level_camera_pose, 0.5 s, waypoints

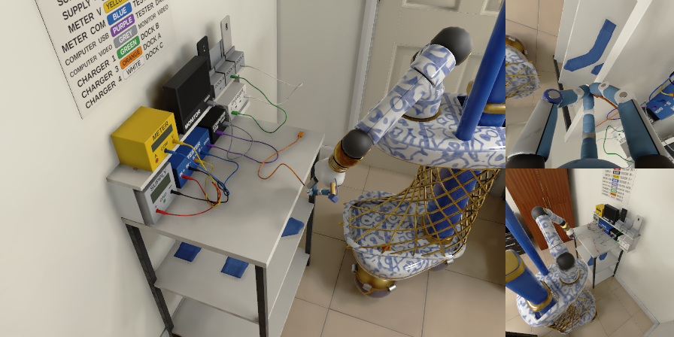R 145 891 874, -37 90 24, -78 -44 45, 3, tips 0 -8 145, 10 3 146, -10 4 146. Base. Camera 1749, -3 67 74, 100 4 0
R536723469463590524422456545003t500500500i500500500m500500500 B500500500

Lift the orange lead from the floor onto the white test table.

R521718460497600497442501581000t500501499i494499497m506499497
